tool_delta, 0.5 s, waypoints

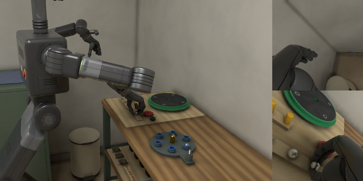R 14 637 1384, 5 100 2, 94 -5 34, 15, tips 15 32 124, 24 61 125, 7 63 125, -9 40 62, -21 39 56. L -263 444 1844, 0 100 0, -49 0 -87, 96, tips 15 12 123, 21 -106 124, 4 -106 125, -13 -107 122, -28 -104 102. Base. Camera 668, 1 35 94, 100 -3 0

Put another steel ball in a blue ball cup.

R458513441500500506485t500502499i499496499m500498499r499502498l500501498 L500500500 B500500500
